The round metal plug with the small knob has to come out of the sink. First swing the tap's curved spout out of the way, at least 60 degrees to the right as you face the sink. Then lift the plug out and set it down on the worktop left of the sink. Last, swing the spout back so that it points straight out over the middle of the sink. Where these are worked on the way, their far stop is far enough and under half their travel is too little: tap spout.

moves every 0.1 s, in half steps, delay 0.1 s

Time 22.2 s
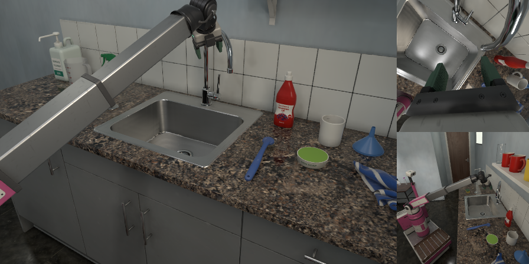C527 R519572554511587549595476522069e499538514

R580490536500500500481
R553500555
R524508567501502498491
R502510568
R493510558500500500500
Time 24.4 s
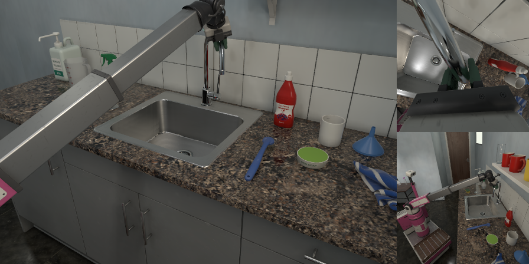C527 R524573571523587544597475497023e494540532

R448498489502540501500
R448498494502540501500
R449498498500538500500
R449498502500538500500
R450498505502538501500
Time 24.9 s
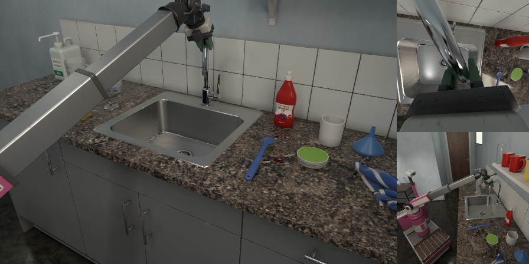C527 R510573569537587533590475464023e475540536

R449496509502538501500
R450496511502538501500
R453496515502536501500
R459496515500534500500
R469496513500526500500
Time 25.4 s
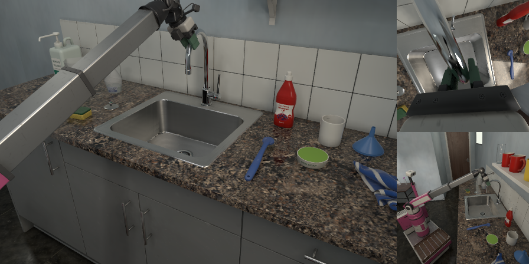C527 R497573572546586519572475436023e459540545

R480496507500516500500
R490496502500508500500
hold
hold
hold
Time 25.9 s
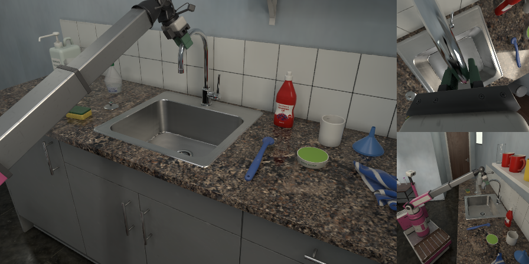C527 R493573574548586514565475428023e456540548

R502496496502500501526
hold
hold
R499498497
hold
hold
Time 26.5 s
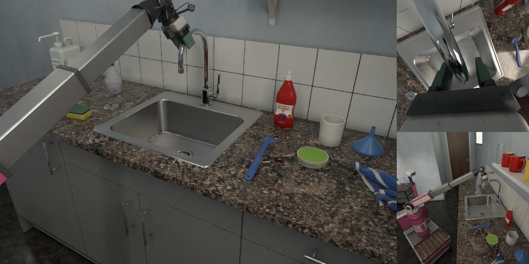C527 R493573574548587514565476428049e456540548

R498494495500500500515
R491490490
R478480480500498500513
R463472469
R451468456500498500506
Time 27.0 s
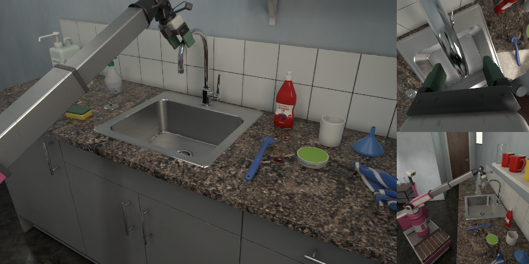C527 R490571572548587514565476428077e454539546

R444470446
R443476439
R446484436
R458494445
R473498461
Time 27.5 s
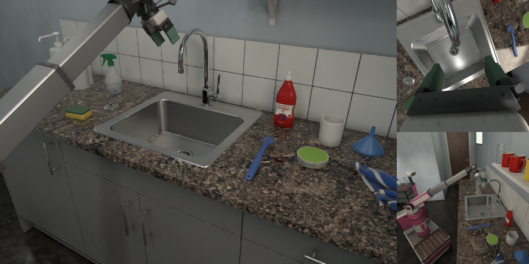C527 R475565557548586515566476429083e439534530

R486498477
hold
hold
R501496498
hold
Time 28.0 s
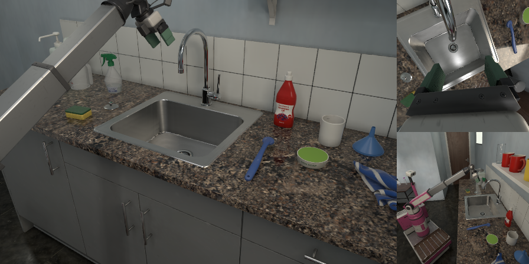C527 R473565554548587515566476429083e437534528

hold
hold
hold
hold
hold
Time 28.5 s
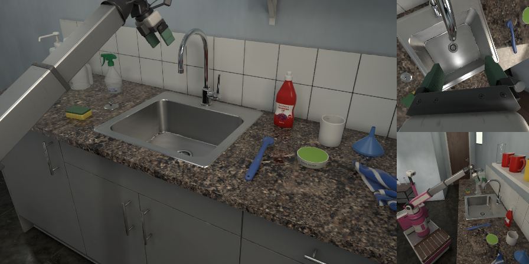C527 R473565554548587515566476429083e437534528

done
